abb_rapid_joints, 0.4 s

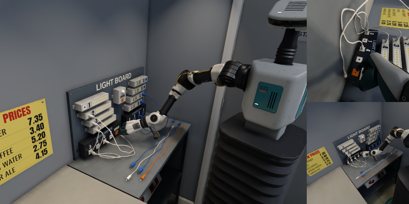R joints -50 65 83 -47 -38 76, 247 -674 51, 2 -83 -56, 100 1 2, 12, tips 15 28 124, 15 66 126, 6 44 74, -10 41 66, -21 39 60. Torso joints 457. Base. Camera 900 193 701, -66 -65 -38, -71 70 6
MoveAbsJ [-49.7,64.8,83.3,-46.6,-38.1,76.1], vmax, fine, tool0;
g_MoveTo 12.4;
Set_thumb [15.0,27.6,124.2];
Set_index [14.9,66.2,125.7];
Set_middle [6.4,43.9,74.1];
Set_ring [-9.6,40.6,65.8];
Set_little [-21.0,39.2,59.8];
Set_torso [457.4];
Set_base [0.0,0.0,0.0];

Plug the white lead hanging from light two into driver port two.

MoveAbsJ [-49.6,64.2,82.8,-47.5,-38.7,77.9], vmax, fine, tool0;
g_MoveTo 11.9;
Set_thumb [14.9,28.4,124.2];
Set_index [15.2,66.9,125.7];
Set_middle [6.3,43.8,74.2];
Set_little [-20.7,39.3,60.0];
Set_base [0.1,-0.2,0.0];
